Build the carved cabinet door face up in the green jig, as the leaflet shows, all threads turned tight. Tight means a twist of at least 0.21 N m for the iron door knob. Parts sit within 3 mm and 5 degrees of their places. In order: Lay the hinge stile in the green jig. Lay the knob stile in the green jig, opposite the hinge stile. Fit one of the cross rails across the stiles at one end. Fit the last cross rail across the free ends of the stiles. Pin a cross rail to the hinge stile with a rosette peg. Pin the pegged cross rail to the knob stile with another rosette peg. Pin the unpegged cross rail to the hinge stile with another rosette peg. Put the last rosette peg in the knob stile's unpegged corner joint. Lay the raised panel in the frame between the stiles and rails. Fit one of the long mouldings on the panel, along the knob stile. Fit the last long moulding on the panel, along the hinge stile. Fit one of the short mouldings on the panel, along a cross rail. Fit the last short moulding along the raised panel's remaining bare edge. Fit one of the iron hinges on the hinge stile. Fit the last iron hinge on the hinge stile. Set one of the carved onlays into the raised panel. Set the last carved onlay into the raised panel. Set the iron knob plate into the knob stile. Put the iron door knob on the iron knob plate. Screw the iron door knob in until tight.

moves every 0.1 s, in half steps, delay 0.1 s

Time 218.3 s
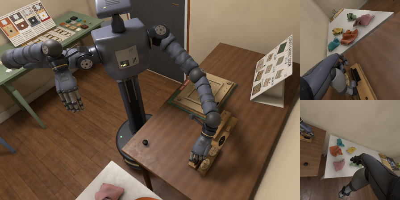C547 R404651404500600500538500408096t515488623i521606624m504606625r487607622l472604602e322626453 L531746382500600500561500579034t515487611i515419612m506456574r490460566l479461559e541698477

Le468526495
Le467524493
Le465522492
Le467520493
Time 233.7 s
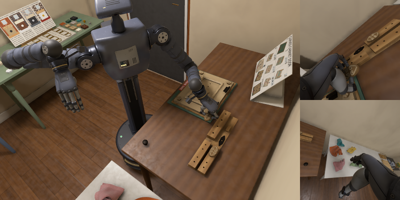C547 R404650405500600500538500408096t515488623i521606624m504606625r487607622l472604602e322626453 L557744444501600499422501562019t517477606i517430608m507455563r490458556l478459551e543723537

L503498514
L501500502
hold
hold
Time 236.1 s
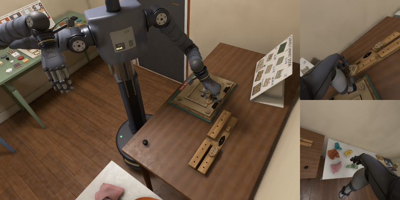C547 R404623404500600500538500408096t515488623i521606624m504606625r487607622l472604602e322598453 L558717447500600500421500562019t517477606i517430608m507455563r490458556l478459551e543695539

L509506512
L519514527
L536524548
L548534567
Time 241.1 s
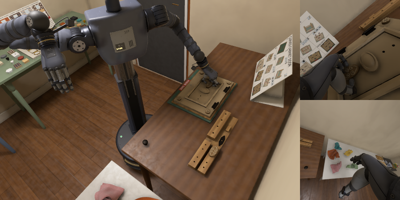C547 R404623404500600500538500408096t515488623i521606624m504606625r487607622l472604602e322598453 L574756519499600496421501562028t516483607i516423607m507456568r490459560l479461554e518671597

L500498500m500500506
L500486500r500500504l500500502
L499470498t500501500
L497464475r500500502l500500502
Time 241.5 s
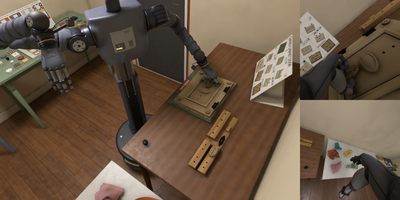C547 R404623404500600500538500408096t515488623i521606624m504606625r487607622l472604602e322598453 L574753519499600496421501562028t516483607i516423607m507456574r490460565l478461557e519670598

L492466441
L486476411l500500502
L485490396
L485498392
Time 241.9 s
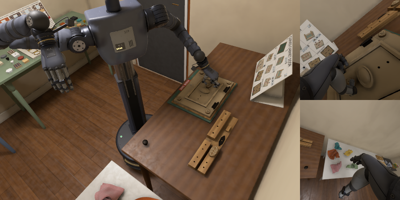C547 R404623405500600500538500408096t515488623i521606624m504606625r487607622l472604602e322598453 L571748503499600496421501562029t516483607i516423607m507456574r490460566l478461559e521679591

L485498392503500501500
L484498393e525560417
L484498393e521556412
L485498392e515554408
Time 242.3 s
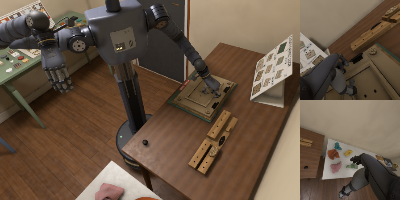C547 R404623405500600500538500408096t515488623i521606624m504606625r487607622l472604602e322598453 L568748480498600497421500562029t516483607i516423607m507456574r490460566l478461560e526692574

L485498390e511550403
L483500391502500499500e507542398
L484498393e504536395
L484498393e499530395
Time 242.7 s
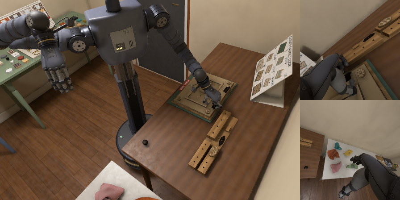C547 R404623404500600500538500408096t515488623i521606624m504606625r487607622l472604602e322598453 L565748457499600498421500562029t516483607i516423607m507456574r490460566l478461560e527701552

L484498393e497522394
L484498393e494514393
L484498393e492508393
L484500393501500497500e490500392
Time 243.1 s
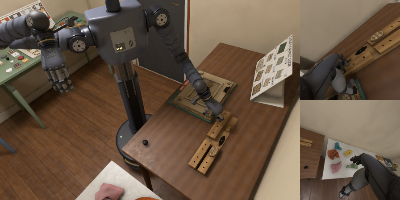C547 R404623404500600500538500408096t515488623i521606624m504606625r487607622l472604602e322598453 L561748434498600498421500562029t516483607i516423607m507456574r490460566l478461560e526705529

L484498393e490492392
L484498393
L484498393500500500500
L482498395e498464397
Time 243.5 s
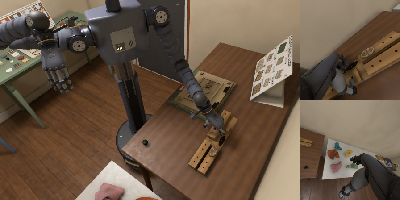C547 R404623404500600500538500408096t515488623i521606624m504606625r487607622l472604602e322598453 L558748411499600500421500562029t516483607i516423607m507456574r490460566l478461560e524702506

L484498399500500500500e518450405
L489498418e518452420
L494498442e503464441
L496500467500500500500
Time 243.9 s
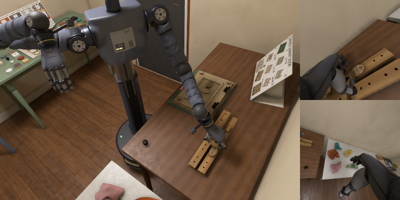C547 R404623404500600500538500408096t515488623i521606624m504606625r487607622l472604602e322598453 L555747393499600501421499562029t516483607i516423607m507456574r490460566l478461560e526692488

L497498488
hold
hold
hold
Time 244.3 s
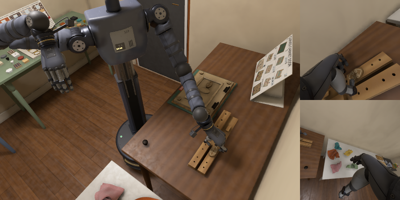C547 R404623405500600500538500408096t515488623i521606624m504606625r487607622l472604602e322598453 L555747391500600501421499562029t516483607i516423607m507456574r490460566l478461560e525691486

hold
L500510500
L500522500
L500536500
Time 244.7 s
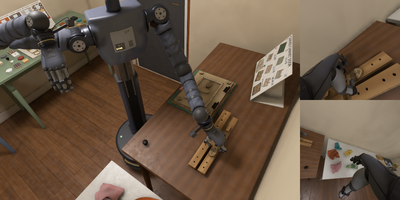C547 R404623404500600500538500408096t515488623i521606624m504606625r487607622l472604602e322598453 L555750391499600501421499561029t516483607i516423607m507456574r490460566l478461560e525691486

L500542500
L498538501
L500528500497500499500
L501514502
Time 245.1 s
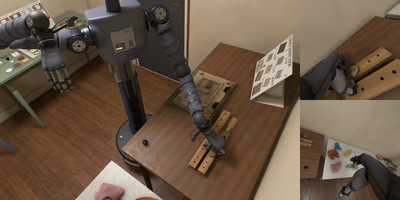C547 R404623404500600500538500408096t515488623i521606624m504606625r487607622l472604602e322598453 L555757391500600500421500562029t516483607i516423607m507456574r490460566l478461560e523691485

hold
hold
L500500500t500496500i500504501
Lt501495500
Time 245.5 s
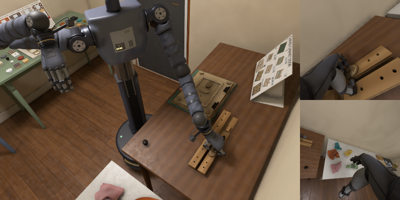C547 R404623405500600500538500408096t515488623i521606624m504606625r487607622l472604602e322598453 L555758392500600500421500562028t516483607i516424607m507456574r490460566l478461560e523691485

Li501505500
Lt501497500i501505500
Lt500498500i501505500
Lt499501499i500502499
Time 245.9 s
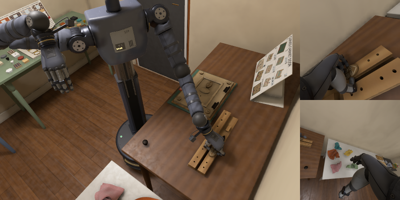C547 R404623404500600500538500408096t515488623i521606624m504606625r487607622l472604602e322598453 L555758391500600500421500562021t517479607i517429608m507456574r490460566l478461560e523691485

Lt500497499i501505498m500500498r500500498l501500498
Lt500493498i501508496m500500497r500500497
Lt501492498m500500497l501499497
Lt501490497i501511496m500500497r500500497
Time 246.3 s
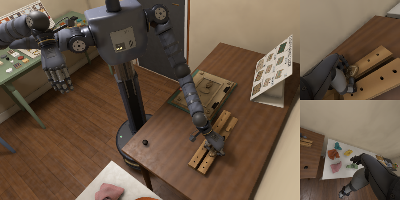C547 R404623404500600500538500408096t515488623i521606624m504606625r487607622l472604602e322598453 L555758391500600500421500562021t516479607i517430607m507456571r490460564l479461558e523691485

Lm500500497r500500497l501500497
Lm500500497l500500498
Lm500500497r500500497l500500498
L500498500m500500497l500500498
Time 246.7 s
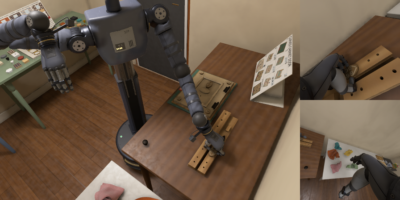C547 R404623404500600500538500408096t515488623i521606624m504606625r487607622l472604602e322598453 L555758391500600500421500562019t517478606i517430607m507456567r490460560l479460555e523691485

L500490500
L500482500m500500497r500499497l500499498
L501476502
L502472510
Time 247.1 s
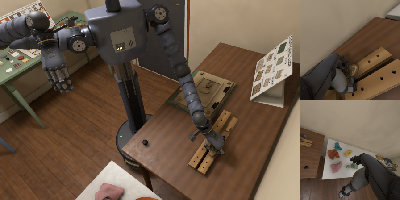C547 R404623404500600500538500408096t515488623i521606624m504606625r487607622l472604602e322598453 L555755391500600499421500562019t517478606i517430607m507456564r490459557l478460552e523691486

L501466534m500499499r500499499l500499499
L498462561
L498470587
L500484603r499499499e523534603
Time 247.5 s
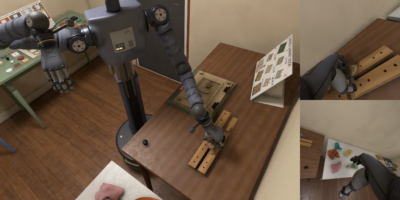C547 R404623404500600500538500408096t515488623i521606624m504606625r487607622l472604602e322598453 L554747403500600499421501562020t517477606i517430607m507455563r490458557l478459551e527698499

L498496610e524528609
L496500611e519520609
L496502611e515512608
L498502610502498499500e512504607
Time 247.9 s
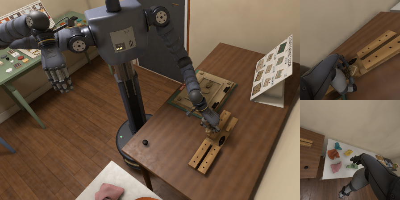C547 R404623404500600500538500408096t515488623i521606624m504606625r487607622l472604602e322598453 L554747426500600499421501562020t517477606i517430607m507455563r489457556l478458551e531702523

L498502610
L498502610
L498500610501500502500
L496500609
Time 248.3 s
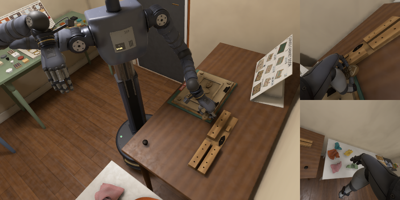C547 R404623404500600500538500408096t515488623i521606624m504606625r487607622l472604602e322598453 L554747450501600499421501561020t517477606i517430607m507455563r489457556l478458551e532700546

L496502609
L498502608e505452606
L498502608e502444604
L498504608e494440599
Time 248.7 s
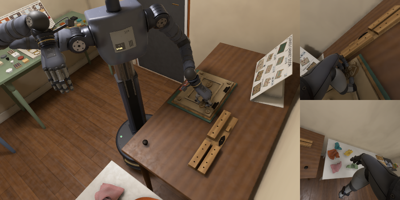C547 R404623404500600500538500408096t515488623i521606624m504606625r487607622l472604602e322598453 L553747473500600499421500561020t517477606i517430607m507455563r489457556l478458551e533691569

L498514600e485444588
L499524584e482454569
L499530556e481476540
L499528526e487494516
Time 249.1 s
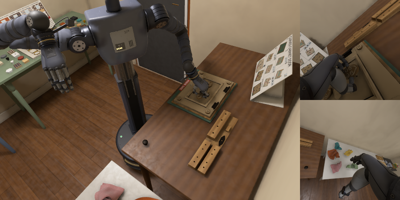C547 R404623405500600500538500408096t515488623i521606624m504606625r487607622l472604602e322598453 L552751491500600499421500561020t517477606i517430607m507455563r489457556l478458551e529681584

L500518506e493502503
Le497502499
L500500500
hold
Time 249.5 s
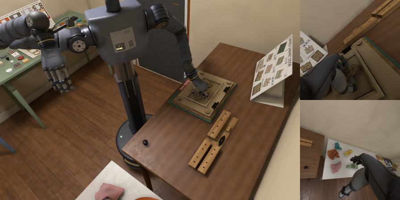C547 R404623404500600500538500408096t515488623i521606624m504606625r487607622l472604602e322598453 L552753491500600500421500561020t517477606i517430607m507455563r489457556l478458551e528682584

hold
L499504503
L497508503498498501500
L499508503
